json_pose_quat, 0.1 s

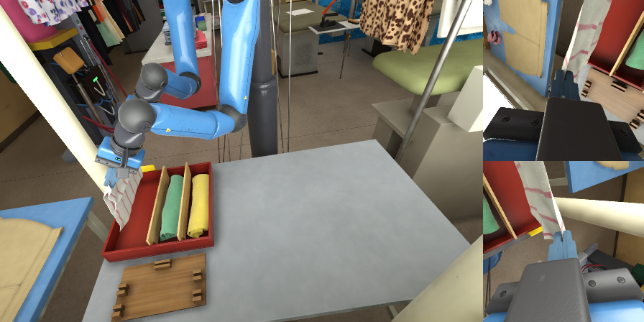R 470 41 298, 55 -32 -77, 67 -38 64, 2. L 582 241 298, 55 -32 -77, -67 38 -64, 3. Base. Camera 514 822 708, -38 -65 -66, -80 58 -12
{"right": {"position": [0.470, 0.041, 0.298], "rotation": [0.296, 0.814, 0.471, 0.168], "gripper": 0.002}, "left": {"position": [0.582, 0.241, 0.298], "rotation": [0.170, -0.473, 0.813, -0.295], "gripper": 0.003}, "base": [0.000, 0.000, 0.000]}

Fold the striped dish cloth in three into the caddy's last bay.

{"right": {"position": [0.469, 0.042, 0.299], "rotation": [0.297, 0.814, 0.470, 0.168], "gripper": 0.000}, "left": {"position": [0.581, 0.242, 0.299], "rotation": [0.170, -0.472, 0.813, -0.296], "gripper": 0.006}}
